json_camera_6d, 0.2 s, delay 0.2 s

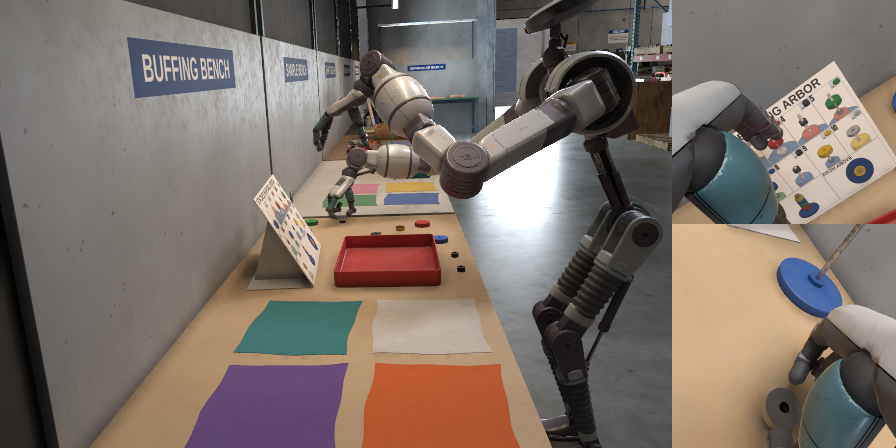R 23 -25 2431, 6 97 25, -76 21 -61, 30, tips 25 24 134, 25 93 135, 9 55 93. L 22 -248 1856, 5 97 24, 99 -3 -10, 119, tips 22 14 152, 30 -130 154, 6 -130 154. Base. Camera 586, -5 -97 -24
{"right": {"position": [0.023, -0.025, 2.431], "rotation": [0.641, 0.154, -0.752, -0.765, 0.209, -0.609], "gripper": 0.030, "thumb": [0.025, 0.024, 0.134], "index": [0.025, 0.093, 0.135], "middle": [0.009, 0.055, 0.093]}, "left": {"position": [0.022, -0.248, 1.856], "rotation": [0.092, -0.244, 0.965, 0.994, -0.030, -0.102], "gripper": 0.119, "thumb": [0.022, 0.014, 0.152], "index": [0.030, -0.130, 0.154], "middle": [0.006, -0.130, 0.154]}, "base": [0.000, 0.000, 0.000]}

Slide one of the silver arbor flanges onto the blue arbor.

{"right": {"position": [0.023, -0.046, 2.423], "rotation": [0.509, 0.183, -0.841, -0.858, 0.182, -0.480], "gripper": 0.029, "thumb": [0.025, 0.024, 0.134], "index": [0.024, 0.093, 0.135], "middle": [0.009, 0.055, 0.093]}, "left": {"position": [0.022, -0.248, 1.856], "rotation": [0.092, -0.244, 0.965, 0.994, -0.030, -0.102], "gripper": 0.119, "thumb": [0.022, 0.014, 0.152], "index": [0.030, -0.130, 0.154], "middle": [0.006, -0.130, 0.154]}, "base": [0.000, 0.000, 0.000]}
